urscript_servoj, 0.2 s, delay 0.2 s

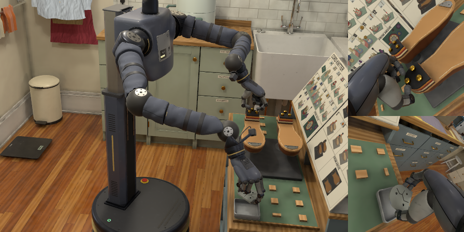R joints 61 54 -69 67 48 -54 50, 662 -475 84, 0 0 -100, 89 -46 0, 54, tips 15 11 124, 23 80 125, 7 80 125, -10 43 56, -22 42 51. L joints 78 17 -89 101 42 -91 91, 545 -4 167, 0 0 -100, -99 -13 0, 13, tips 17 -27 107, 17 -67 108, 7 -43 72, -10 -40 64, -21 -40 56. Torso joints 709. Base. Camera 877 -1618 923, -36 82 -44, 91 41 3
servoj([1.0703, 0.9358, -1.2116, 1.1625, 0.8376, -0.9341, 0.8727]) # right
rq_move(110) # right
set_thumb([0.015, 0.011, 0.124]) # right
set_index([0.023, 0.080, 0.125]) # right
set_middle([0.007, 0.080, 0.125]) # right
set_ring([-0.010, 0.043, 0.056]) # right
set_little([-0.022, 0.042, 0.051]) # right
servoj([1.3696, 0.2979, -1.5476, 1.7611, 0.7269, -1.5853, 1.5835]) # left
rq_move(220) # left
set_thumb([0.017, -0.027, 0.107]) # left
set_index([0.017, -0.067, 0.108]) # left
set_middle([0.007, -0.043, 0.072]) # left
set_ring([-0.010, -0.040, 0.064]) # left
set_little([-0.021, -0.040, 0.056]) # left
set_torso([0.709])
set_base([0.000, 0.000, 0.0000])

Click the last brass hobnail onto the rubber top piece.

rq_move(149) # right
set_thumb([0.016, 0.036, 0.120]) # right
set_index([0.022, 0.070, 0.124]) # right
set_middle([0.006, 0.068, 0.123]) # right
set_little([-0.021, 0.041, 0.052]) # right
servoj([1.4147, 0.2991, -1.5269, 1.7761, 0.7756, -1.6131, 1.5757]) # left
set_thumb([0.017, -0.026, 0.107]) # left
set_middle([0.007, -0.044, 0.073]) # left
set_ring([-0.010, -0.041, 0.066]) # left
set_little([-0.021, -0.040, 0.058]) # left
set_base([0.000, 0.000, -0.0002])
